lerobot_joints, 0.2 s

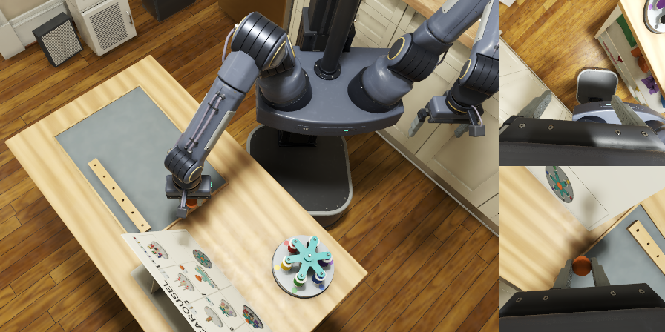R joints -10 38 -52 95 16 49 -43, 439 -417 110, 0 0 -100, 1 -100 0, 32. L joints -15 -4 2 114 -20 76 23, 319 205 294, 0 0 -100, 0 -100 0, 110. Torso joints 505. Base. Camera 874 -314 1185, -45 5 -89, 1 100 5
{"right_j1.pos": -10.0, "right_j2.pos": 37.7, "right_j3.pos": -52.2, "right_j4.pos": 95.2, "right_j5.pos": 16.2, "right_j6.pos": 48.7, "right_j7.pos": -42.6, "right_grip.pos": 29, "left_j1.pos": -14.9, "left_j2.pos": -4.0, "left_j3.pos": 2.2, "left_j4.pos": 114.5, "left_j5.pos": -19.6, "left_j6.pos": 76.3, "left_j7.pos": 22.9, "left_grip.pos": 100, "t1.pos": 505.3, "forward.pos": 0.0, "left.pos": 0.0, "turn_left.pos": 0.0}

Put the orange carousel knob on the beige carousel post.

{"right_j1.pos": -16.2, "right_j2.pos": 37.8, "right_j3.pos": -50.1, "right_j4.pos": 94.6, "right_j5.pos": 12.9, "right_j6.pos": 50.5, "right_j7.pos": -42.8, "right_grip.pos": 0, "left_j1.pos": -14.9, "left_j2.pos": -4.0, "left_j3.pos": 2.2, "left_j4.pos": 114.5, "left_j5.pos": -19.6, "left_j6.pos": 76.3, "left_j7.pos": 22.8, "left_grip.pos": 100, "t1.pos": 505.2, "forward.pos": 0.0, "left.pos": 0.0, "turn_left.pos": 0.0}
